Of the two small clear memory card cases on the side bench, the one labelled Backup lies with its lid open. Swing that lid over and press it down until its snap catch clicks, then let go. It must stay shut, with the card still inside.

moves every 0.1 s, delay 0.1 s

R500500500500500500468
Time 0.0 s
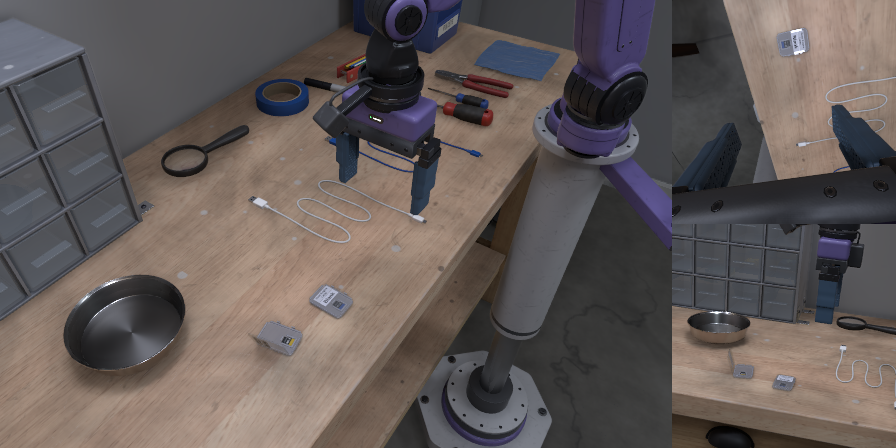C543 R516611381500600500420500559094e571523404

R495502495498499501500
R486506488494498503500
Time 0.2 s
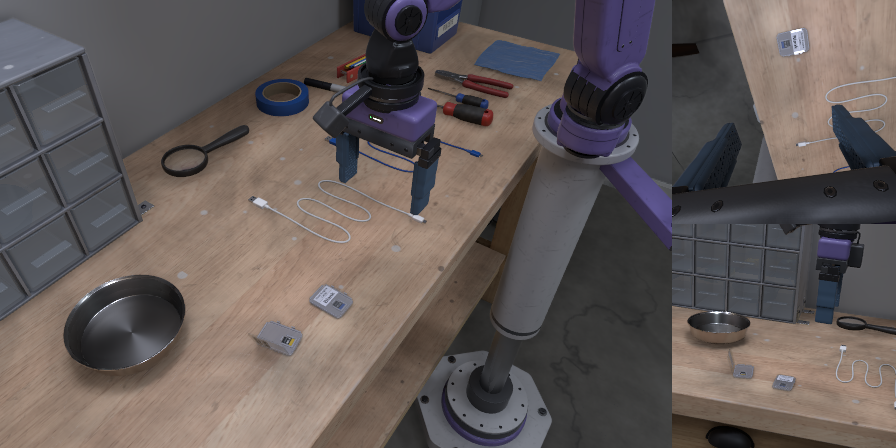C543 R516611380500600499419500559094e571523404

R476511480490496505500
R470515473486495506500
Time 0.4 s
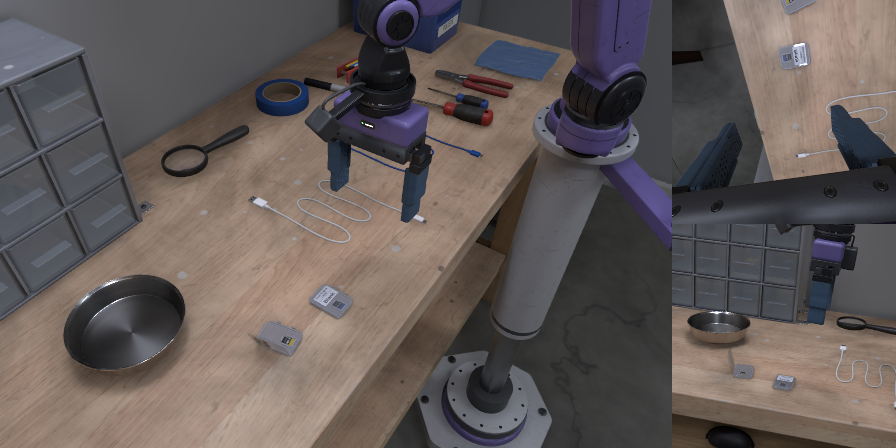C543 R512613377497600493418501558076e569524404

R466519471484494508500
R466521471484494509500
